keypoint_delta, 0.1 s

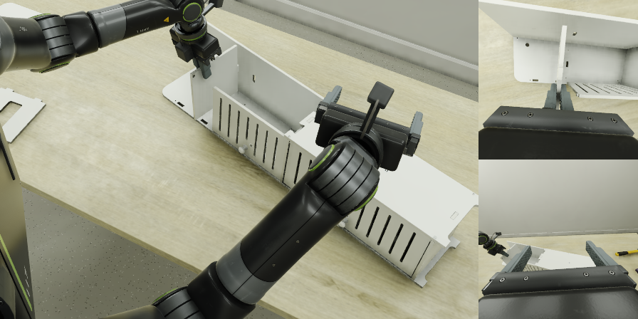R 230 611 629, 38 29 88, 92 0 -40, 110. L -32 937 1063, 20 97 12, 71 -6 -70, 6. Camera 1096, 4 76 65, 100 -5 0

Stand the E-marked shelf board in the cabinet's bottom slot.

R500500500499500500499500500 L513511500508497502518498493
